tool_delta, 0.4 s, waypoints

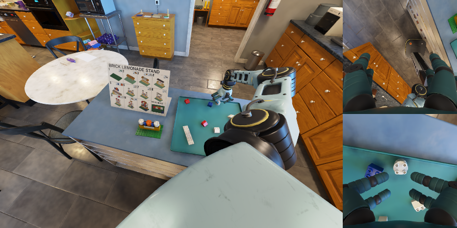R 350 604 571, -1 100 0, 100 1 2, 35, tips 19 -26 110, 19 25 110, -19 25 110, -19 -25 109. L -466 81 -81, 0 100 0, 75 0 66, 112, tips 19 66 131, 19 -66 131, -19 -66 131, -19 66 131. Base. Head -41 52. Camera 646, 0 79 61, 100 0 0

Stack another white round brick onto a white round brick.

R500500503499501500499t500500499i500499499m500500500r500500500 L500500500500500500500 B500500500 E501500
